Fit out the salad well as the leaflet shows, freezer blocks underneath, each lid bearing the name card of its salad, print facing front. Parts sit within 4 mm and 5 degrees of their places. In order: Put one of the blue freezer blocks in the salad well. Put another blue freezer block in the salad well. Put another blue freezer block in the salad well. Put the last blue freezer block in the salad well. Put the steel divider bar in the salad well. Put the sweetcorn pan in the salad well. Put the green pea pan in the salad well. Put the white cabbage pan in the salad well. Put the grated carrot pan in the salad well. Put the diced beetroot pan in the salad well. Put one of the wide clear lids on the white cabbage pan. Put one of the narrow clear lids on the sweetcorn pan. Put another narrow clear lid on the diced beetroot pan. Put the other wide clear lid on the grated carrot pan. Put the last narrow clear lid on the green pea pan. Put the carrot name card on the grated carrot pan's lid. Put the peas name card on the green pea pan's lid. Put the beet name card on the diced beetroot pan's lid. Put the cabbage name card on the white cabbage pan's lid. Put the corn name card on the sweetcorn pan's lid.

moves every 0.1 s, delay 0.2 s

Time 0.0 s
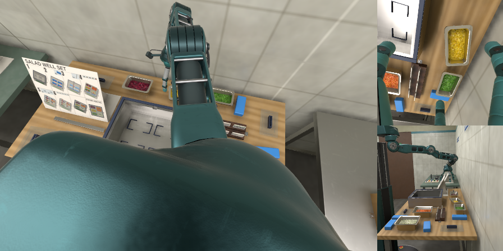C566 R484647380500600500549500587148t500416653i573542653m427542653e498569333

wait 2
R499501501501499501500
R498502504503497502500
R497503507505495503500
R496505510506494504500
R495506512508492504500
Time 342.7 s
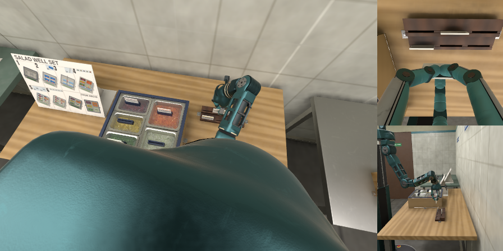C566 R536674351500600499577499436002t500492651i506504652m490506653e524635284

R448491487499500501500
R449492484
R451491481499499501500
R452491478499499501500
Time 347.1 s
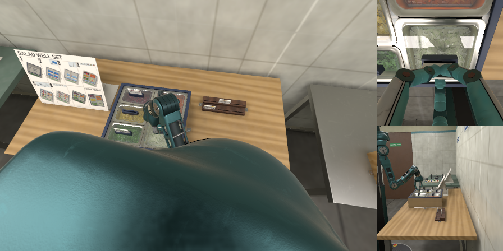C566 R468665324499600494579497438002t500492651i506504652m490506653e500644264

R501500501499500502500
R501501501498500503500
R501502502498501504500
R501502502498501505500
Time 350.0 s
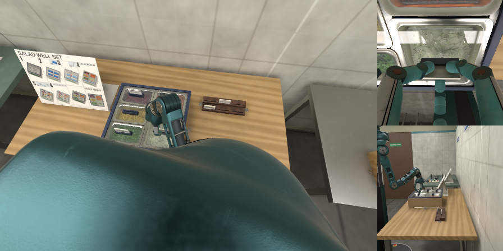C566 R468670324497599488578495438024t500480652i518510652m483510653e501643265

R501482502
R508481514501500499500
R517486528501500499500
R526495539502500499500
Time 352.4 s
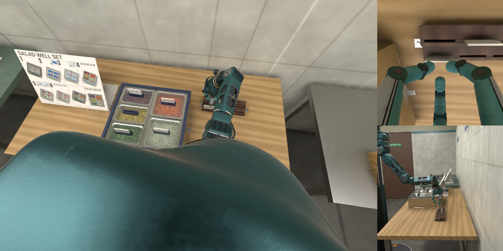C566 R530687373500600500578500438022t500481652i517510653m483510653e523626300

hold
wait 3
R500509500500499500500
R500519501
R500527500
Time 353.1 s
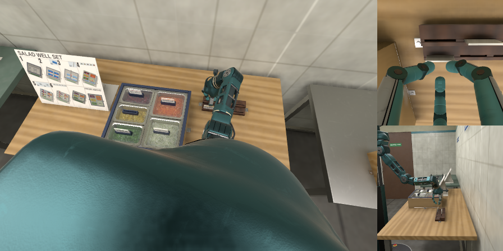C566 R530687373500600500578500438022t500481652i517510653m483510653e523626299

R500528500
R500524500
R500516501
R500508500
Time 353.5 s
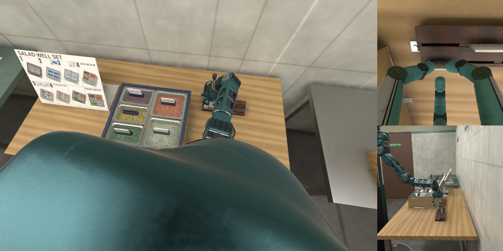C566 R530697373500600500579500438022t500481652i517510653m483510653e523625301

hold
hold
hold
Rt500505500i495497500m505497500
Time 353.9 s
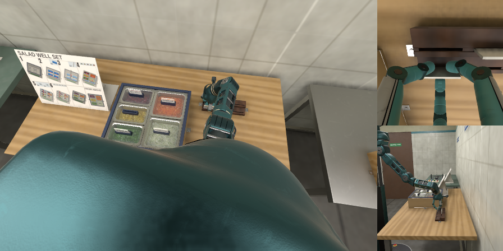C566 R530701373500600500579500438022t500481652i517510653m483510653e524623303

hold
Rt500505500i495497500m505497500
Rt500505500i494497500m505497500
Rt500505500i495497500m505497500
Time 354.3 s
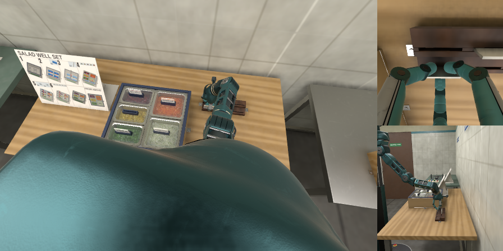C566 R530701373500600500579500438014t500485653i514508653m487508653e524623302

Rt500505500i494497499m505497499
Rt500506500i494496499m501499499
Rt500506500
Rt500503498i496498497m506496497
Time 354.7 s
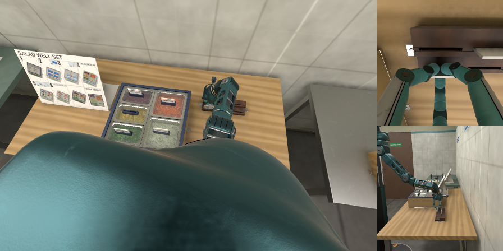C566 R530701373500600500579500438006t500490653i509505653m489506654e524623303

Rt500505496i493496495m512493494
Rt500507494i489494492m516491491
Rt500508495
Ri489494493m514492492
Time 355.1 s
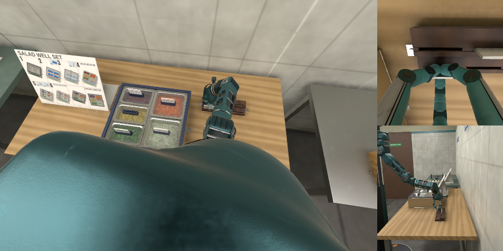C566 R530701373500600500579500438002t500492652i507504652m489506653e524623302

hold
R500496501
R500489501
R500477500
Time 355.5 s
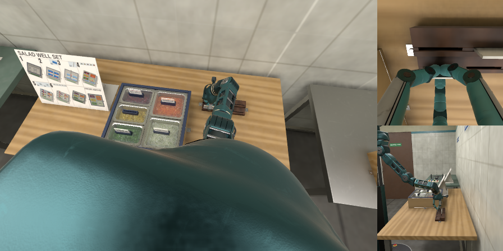C566 R530701373500600500579500438001t500492652i506504652m490506653e524623302

R500464500
R497454501
R491449502
R481450504
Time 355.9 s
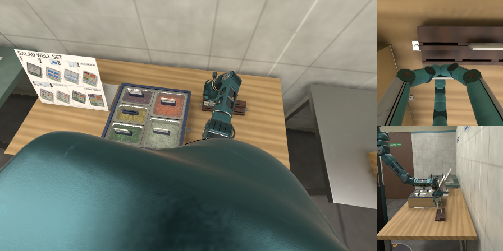C566 R530690373500600501579500438001t500492652i506504652m490506653e523625300

R471455506499500500500
R461462507
R453468507498500500500
R448475504
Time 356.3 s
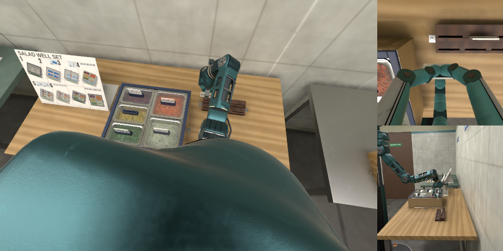C566 R521671375500600500579500438001t500492652i506504652m490506653e520626301

R446481502
R445485500
R444488498499500500500
R444491495
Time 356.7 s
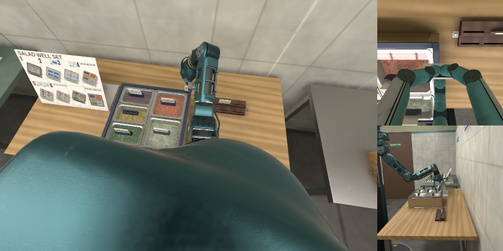C566 R500661376500600499579499438001t500492652i506504652m490506653e511624304

R444492492499500501500
R445493489
R445493487499500501500
R445493484
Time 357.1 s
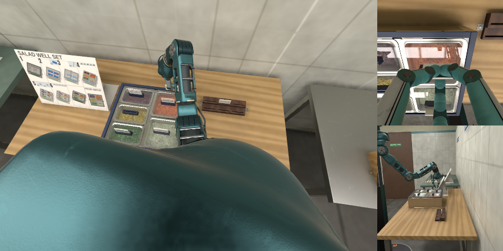C566 R477657374500600497579498438001t500492652i506504652m490506653e500624304

R446493481499500501500
R448494478
R449494476499500500500
R450498474499500500500
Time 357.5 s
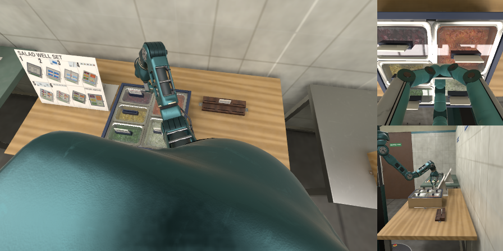C566 R455654367499600496579498438001t500492652i506504652m490506653e489624302

R451503472
R457513473499500501500
R467523477
R479528484
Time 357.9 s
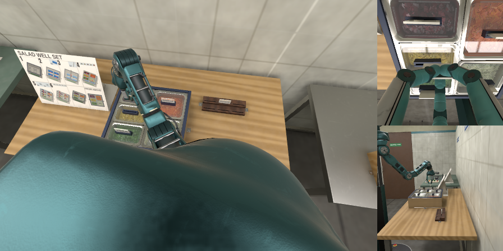C566 R435654356499600495579498438001t500492652i506504652m490506653e479624297

R490525491
R497516497
hold
hold
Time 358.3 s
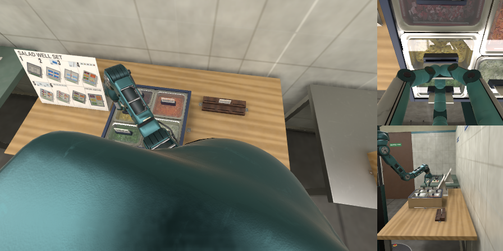C566 R427665351499600494579497438001t500492652i506504652m490506653e476627292

hold
R500501501499500498500
R500502502497500495500
R499502502497500494500
R499502501497500495500
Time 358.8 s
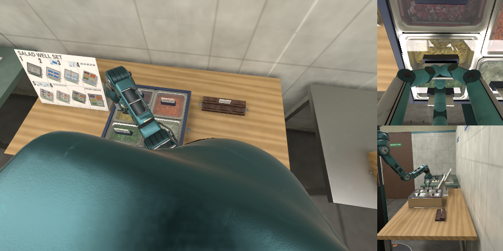C566 R427666351500600494579497438001t500492652i506504652m490506653e476627291

R500502501498500497500
R500502500
R500502499
R500502498
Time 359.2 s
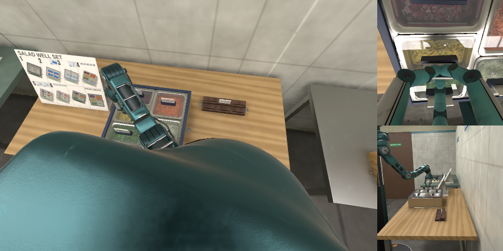C566 R427667351507599490578489439001t500492652i506504652m490506653e474624294

R499503498
R498503500500500501500
R500504500501500504500
R503504500501500507500
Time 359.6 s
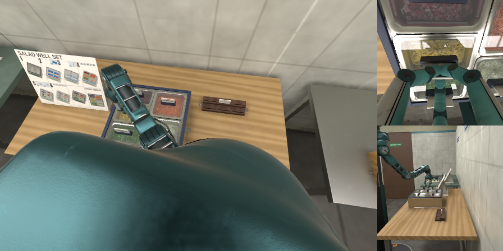C566 R427667351506599490578489439001t500492652i506504652m490506653e473625294

R504505500501500506500
R503505500
R501504500
hold
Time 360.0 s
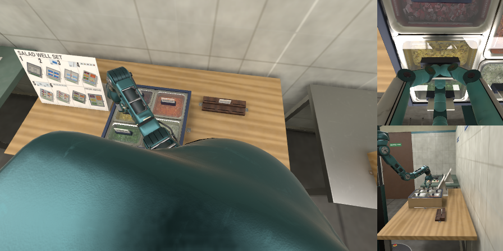C566 R427669351500600491579495439001t500492652i506504652m490506653e477627292

hold
hold
Ri490494494
Rt500497499i499499498m505497496
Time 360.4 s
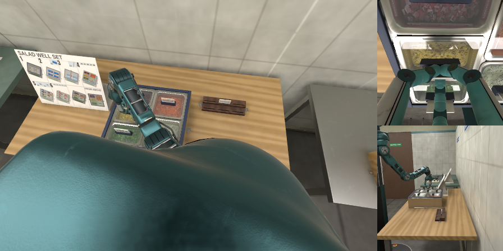C566 R427670351499600491579495439001t500492652i506504652m490506653e477627292

Rt500483501i516509501m488507499
Rt500472501i525514501m477513499
Rt500475501i529517501m475514500
Rt500482500i519511500m483510500
Ri509505500m493504500
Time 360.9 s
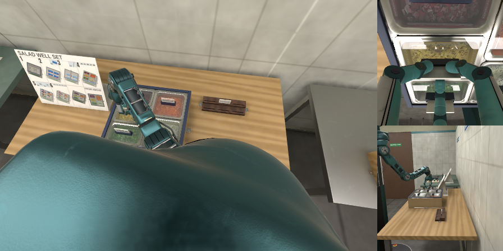C566 R427670351499600491579495439037t500472653i522513653m477514652e477627292

hold
R500498500
R500491500
R500481499
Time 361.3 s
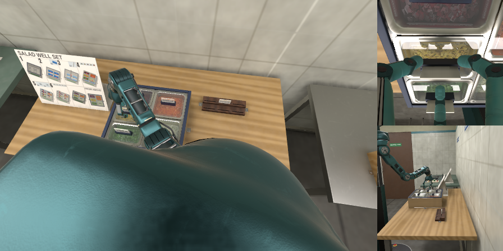C566 R427670351499600491579495439064t500460652i535520653m465520652e477627292

R503470497
R506462492501499500500
R513459484502498500500
R520462474502498499500
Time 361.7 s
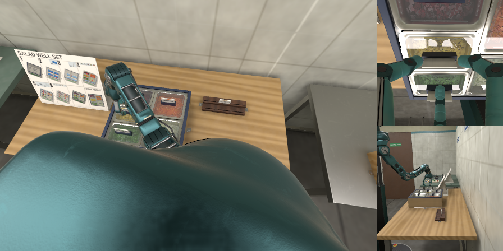C566 R428661350499600491579496439064t500460652i535520653m465520652e476627293

R525468468503498499500
R526472465503498499500
R525476467503498499500
R522479471502498499500
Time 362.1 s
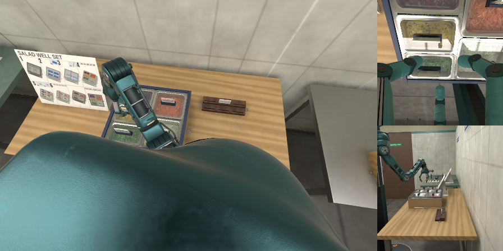C566 R436646340499600497581499441064t500460652i535520653m465520652e478629290

R517485479501498499500
R511490486
R505495493
hold
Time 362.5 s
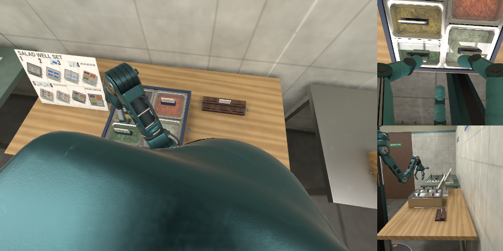C566 R444639330500600501582501443064t500460652i535520653m465520652e481633285

R500500500500500500500
hold
hold
hold
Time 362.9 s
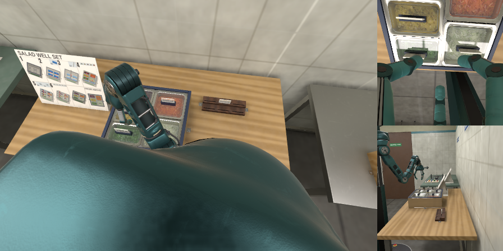C566 R445638328500600500582500443064t500460652i535520653m465520652e481633285

hold
hold
hold
hold
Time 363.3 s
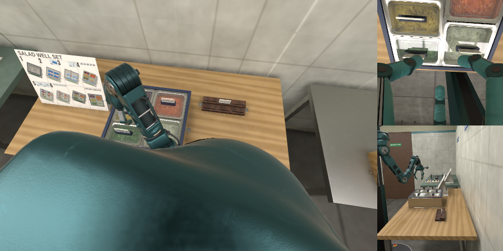C566 R445638328500600500582500443064t500460652i535520653m465520652e481633285

done
